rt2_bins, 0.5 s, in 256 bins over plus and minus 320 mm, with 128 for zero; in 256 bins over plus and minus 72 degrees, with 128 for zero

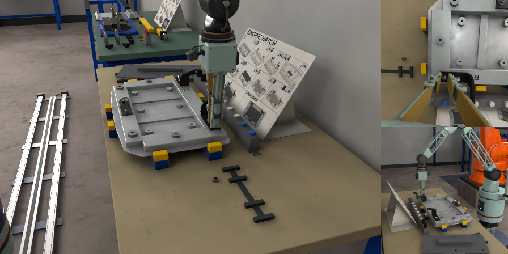R 790 5 94, 0 0 -100, 11 99 0, 22. Camera 468 -841 558, 24 84 -48, 96 -28 0

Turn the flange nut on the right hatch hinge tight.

0 128 128 128 128 128 137 255
